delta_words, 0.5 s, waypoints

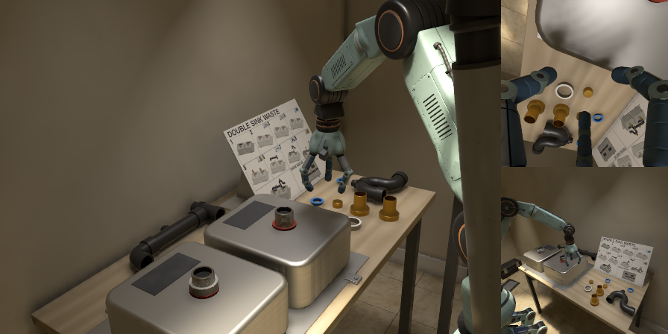R 171 537 1141, -1 100 0, -72 -1 69, 73, tips 0 -45 146, 38 22 146, -39 23 146. Base. Camera 725, -2 39 92, 100 5 0

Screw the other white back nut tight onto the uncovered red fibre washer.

R right 78 down 85 away 92 tipaway 1 ccw 33 tipright 1 open 1t500500500i500500500m500500500 B500500500
